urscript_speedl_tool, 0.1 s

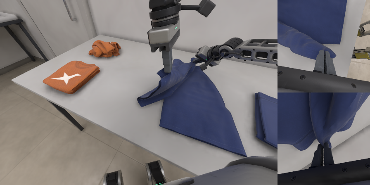R 345 334 553, -11 70 70, -87 -42 27, 4. L 94 190 277, 24 96 -13, -45 -1 -89, 3. Base. Head -12 48. Camera 1188, 0 74 67, 100 0 0

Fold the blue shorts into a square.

speedl(in_tool([0.010, -0.022, -0.009, -0.11, 0.03, 0.21]), a=5) # right
rq_move(255) # right
speedl(in_tool([0.051, 0.000, 0.027, 0.00, 0.00, 0.00]), a=5) # left
rq_move(251) # left
set_base([0.000, 0.000, 0.00])
set_head([0.00, 0.00])
